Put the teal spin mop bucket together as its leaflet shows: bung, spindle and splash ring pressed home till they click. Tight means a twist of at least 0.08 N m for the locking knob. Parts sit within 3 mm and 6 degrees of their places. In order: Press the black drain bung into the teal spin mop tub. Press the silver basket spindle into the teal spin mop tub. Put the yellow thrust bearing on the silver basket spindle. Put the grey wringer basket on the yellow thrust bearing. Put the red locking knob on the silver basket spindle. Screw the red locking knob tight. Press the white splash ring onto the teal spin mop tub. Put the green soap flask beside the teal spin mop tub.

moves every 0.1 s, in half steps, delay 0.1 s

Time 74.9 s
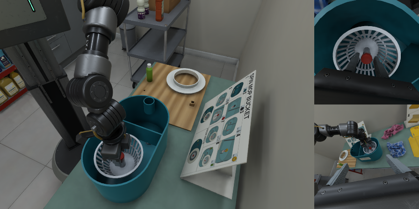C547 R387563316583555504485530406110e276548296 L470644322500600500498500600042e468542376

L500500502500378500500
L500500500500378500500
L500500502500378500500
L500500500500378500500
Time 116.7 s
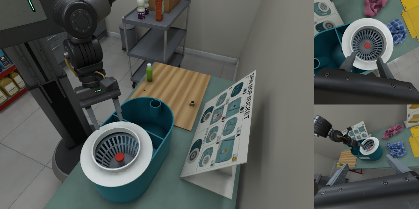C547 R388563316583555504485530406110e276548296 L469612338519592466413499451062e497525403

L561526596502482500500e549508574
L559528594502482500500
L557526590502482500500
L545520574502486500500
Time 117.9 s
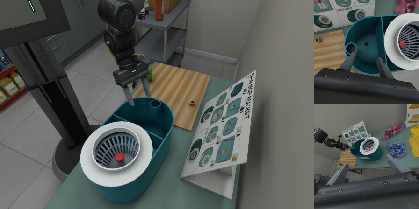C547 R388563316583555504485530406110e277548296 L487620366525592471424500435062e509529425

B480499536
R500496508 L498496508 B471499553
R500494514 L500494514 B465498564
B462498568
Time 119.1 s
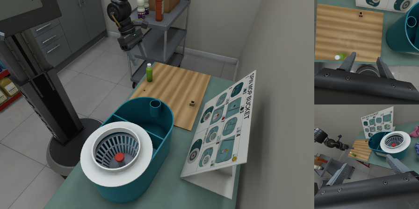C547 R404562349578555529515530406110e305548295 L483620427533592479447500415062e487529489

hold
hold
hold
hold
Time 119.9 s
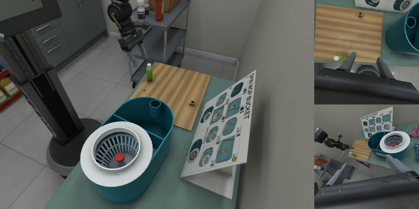C547 R404563348578555529514530406110e305548295 L484620427533592480448500415062e487530489

L523534585500488500500
L525542595500484500500
L527546595500484500500
L523554587500484500500e491536582
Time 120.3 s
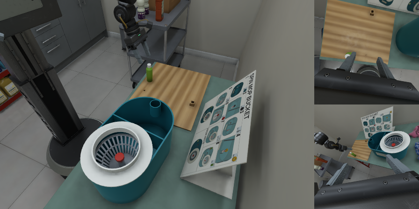C547 R404562349578555529514530406110e305548295 L488626442534592482455500411062e487535504

L519556573500486500500e490534568
L512552550500490500500e491528542
L507542528502494500500e497524518
L504524510500496500500
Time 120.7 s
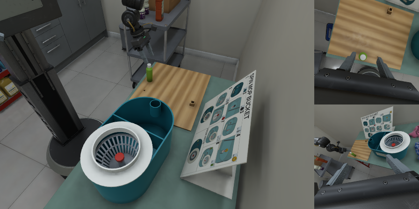C547 R404562349578555529514530406110e305548295 L492638457535592486464500407062e485543518

hold
hold
hold
hold
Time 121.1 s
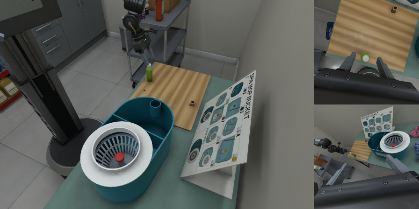C547 R404562348578555529514530406110e305548295 L493640458536592487465500406062e485544518

L498516500
L498532500
L498552500
L498560500
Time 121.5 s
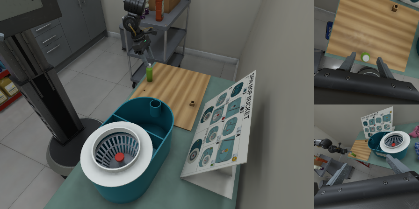C547 R404562349578555529514530406110e305548295 L492644458536592487465500406062e485548517

L498560502
L498548502
L500536500
L500526500
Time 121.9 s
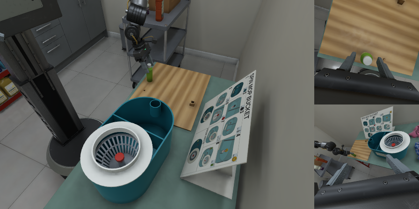C547 R404562349578555529514530406110e305548295 L492655458536593487465500406062e484555517

L500514500
L500504500
hold
L500498500500500500460
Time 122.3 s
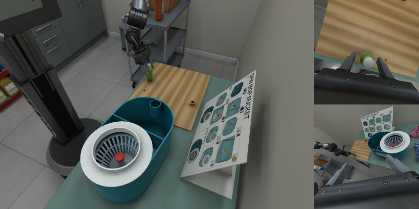C547 R404562349578555529514530406110e305548295 L492658458536592487465500406062e484556516

L500500500500500500460
L500500500500500500460
L500500500500500500460
L500498500500500500460
L500500500500500500490
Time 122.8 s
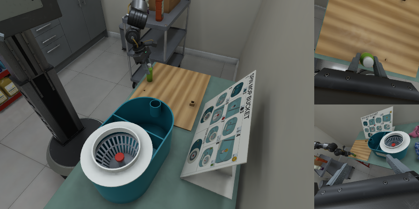C547 R404562349578555529514530406110e305548295 L492658458536592487465500406035e484556516

L498496500500500500490
L498486500500500500490
L500472500
L502462500
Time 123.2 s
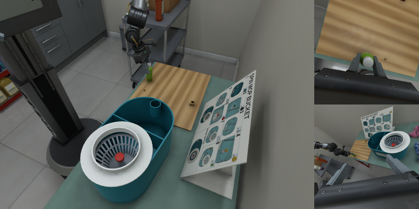C547 R404562349578555529514530406110e305548295 L492656458536592487465500406034e484555517

L500456500e504466500
L500452500
L498456500
L500472500
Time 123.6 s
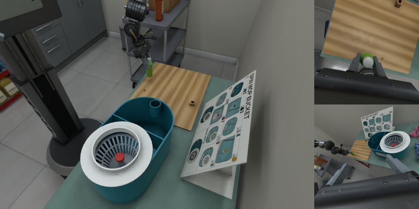C547 R404562349578555529514530406110e305548295 L492648458536592486465500406034e485549517

hold
hold
L500500500
hold
L500488496
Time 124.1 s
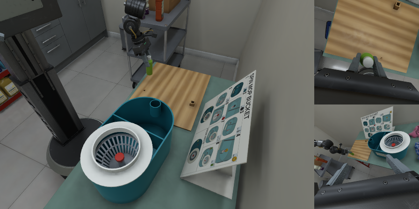C547 R404562349578555529514530406110e305548295 L492645458535593487465500406034e485547518

L500468492500504498500
L501444476500506498500
L504428456500510500500
L506422434500510500500
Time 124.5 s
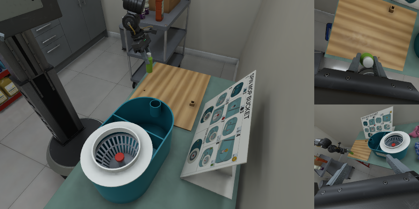C547 R404562349578555529514530406110e305548295 L492638455536592485463500407034e485544517

L509424418502512500500
L509428408502512500500
L509432406500512500500e505450424
L509436404500512500500e501452424
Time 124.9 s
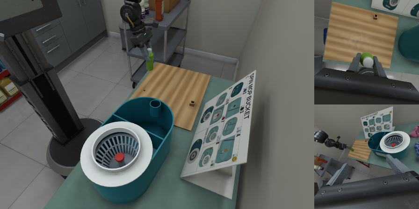C547 R404562348578555529514530406110e305548295 L494622437534592483454500411034e487532501

L511440404500512500500e497456424
L511442402500512500500
L510444398498512500500
L510450398498512500500
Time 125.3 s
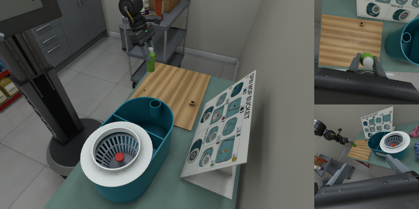C547 R404562349578555529514530406110e305548295 L496610418532593480447500415034e486525486

L510452394498512500500
L512458394500512500500
L512464394500512498500
L510476390498512498500
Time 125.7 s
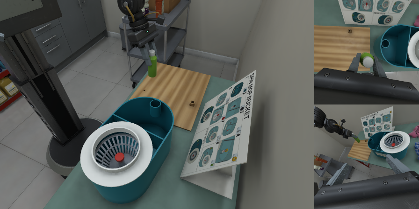C547 R404562349578555529514530406110e305548295 L498603399530593478441500419034e483521474

L510488388498512498500
L510508394500510500500e463510405
L509526410500510500500
L506538434498508498500
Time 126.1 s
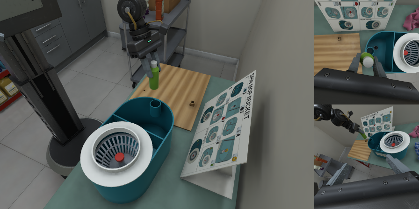C547 R404562348578555529514530406110e305548295 L500602378529593476435500424034e477522456

L505544464498508498500
L504534486
L502520500
hold
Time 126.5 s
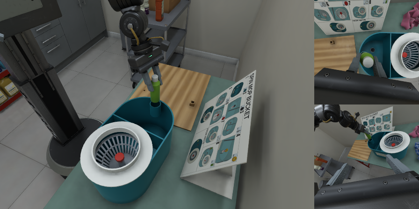C547 R404562348578555529514530406110e305548295 L501609371528592474432500427034e474527447

hold
hold
L500512502
L502526504
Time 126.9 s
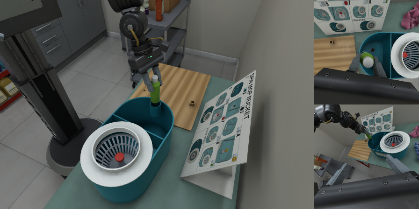C547 R404562348578555529514530406110e305548295 L501609371528592474432500427034e474528447

L502534506
L502534504
L500540500
L498548500
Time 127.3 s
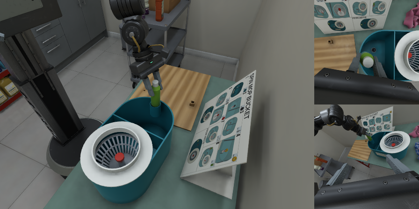C547 R404562349578555529514530406110e305548295 L501617371528592474432500427034e474533447

L498550500
L500548500
L500538500
L500526502
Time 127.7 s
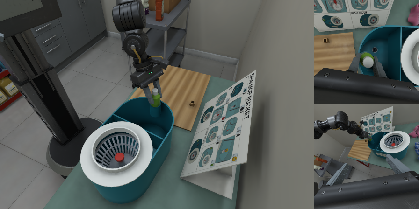C547 R404562348578555529514530406110e305548295 L501626371528592474432500427034e474538446

L500512502
hold
hold
hold
L500500500500500500525
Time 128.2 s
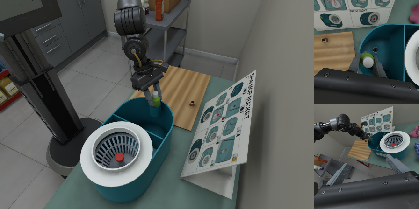C547 R404562348578555529514530406110e305548295 L501628371528592474432500427034e474541446

hold
hold
hold
hold
hold
